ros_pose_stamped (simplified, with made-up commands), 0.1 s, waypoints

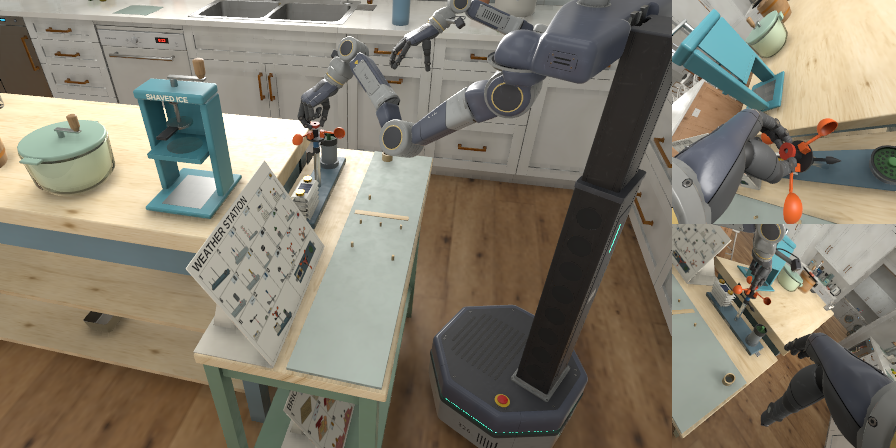R 585 -117 1121, 10 14 -98, 57 80 17, 96, tips 15 -12 123, 21 106 124, 4 106 125, -13 107 122, -28 104 102. L 643 274 1044, 0 0 -100, -56 -83 0, 20, tips 16 -29 124, 24 -64 125, 6 -64 125, -10 -40 65, -21 -39 58. Base. Camera -353 1214 1705, 56 -57 -61, -73 -69 -2
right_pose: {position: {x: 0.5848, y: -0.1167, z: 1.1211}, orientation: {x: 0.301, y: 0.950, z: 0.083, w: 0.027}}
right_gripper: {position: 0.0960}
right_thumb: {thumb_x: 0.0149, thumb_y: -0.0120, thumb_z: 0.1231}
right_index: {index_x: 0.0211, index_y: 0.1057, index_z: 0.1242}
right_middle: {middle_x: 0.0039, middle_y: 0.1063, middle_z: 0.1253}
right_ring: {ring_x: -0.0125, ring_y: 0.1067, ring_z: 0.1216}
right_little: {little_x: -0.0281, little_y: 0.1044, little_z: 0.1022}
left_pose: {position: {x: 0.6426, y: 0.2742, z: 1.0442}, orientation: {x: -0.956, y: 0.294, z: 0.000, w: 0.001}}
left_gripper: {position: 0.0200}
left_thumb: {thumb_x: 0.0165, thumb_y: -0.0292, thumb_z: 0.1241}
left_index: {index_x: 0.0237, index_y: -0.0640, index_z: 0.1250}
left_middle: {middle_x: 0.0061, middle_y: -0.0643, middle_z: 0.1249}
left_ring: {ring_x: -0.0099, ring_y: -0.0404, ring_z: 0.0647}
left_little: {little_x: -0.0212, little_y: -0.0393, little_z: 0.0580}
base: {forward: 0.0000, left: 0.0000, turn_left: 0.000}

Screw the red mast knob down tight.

right_pose: {position: {x: 0.5844, y: -0.1161, z: 1.1215}, orientation: {x: 0.301, y: 0.950, z: 0.082, w: 0.027}}
left_pose: {position: {x: 0.6427, y: 0.2770, z: 1.0442}, orientation: {x: -0.754, y: 0.657, z: 0.001, w: -0.003}}
left_gripper: {position: 0.0050}
left_thumb: {thumb_x: 0.0164, thumb_y: -0.0470, thumb_z: 0.1182}
left_index: {index_x: 0.0227, index_y: -0.0548, index_z: 0.1222}
left_middle: {middle_x: 0.0060, middle_y: -0.0548, middle_z: 0.1209}
left_ring: {ring_x: -0.0099, ring_y: -0.0404, ring_z: 0.0606}
left_little: {little_x: -0.0204, little_y: -0.0400, little_z: 0.0545}
base: {forward: -0.0002, left: 0.0004, turn_left: 0.000}
